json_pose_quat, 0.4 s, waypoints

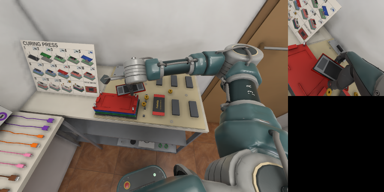R 506 -69 137, 2 0 -100, 100 -4 2, 66, tips 15 7 124, 23 87 125, 7 87 125, -10 42 56, -22 41 51. Base. Head -17 53. Camera 124 -26 574, 57 -17 -80, -29 -96 0
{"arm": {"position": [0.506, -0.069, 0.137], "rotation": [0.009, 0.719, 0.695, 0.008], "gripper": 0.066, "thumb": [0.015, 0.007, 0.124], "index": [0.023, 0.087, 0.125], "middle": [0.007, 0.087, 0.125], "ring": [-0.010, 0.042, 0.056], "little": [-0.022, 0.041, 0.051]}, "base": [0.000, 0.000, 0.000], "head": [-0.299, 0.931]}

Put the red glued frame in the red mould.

{"arm": {"position": [0.487, 0.014, 0.112], "rotation": [0.009, 0.828, 0.561, 0.007], "gripper": 0.051, "thumb": [0.015, 0.019, 0.124], "index": [0.024, 0.082, 0.125], "middle": [0.006, 0.081, 0.124], "ring": [-0.010, 0.043, 0.055], "little": [-0.021, 0.041, 0.052]}, "head": [-0.297, 0.931]}
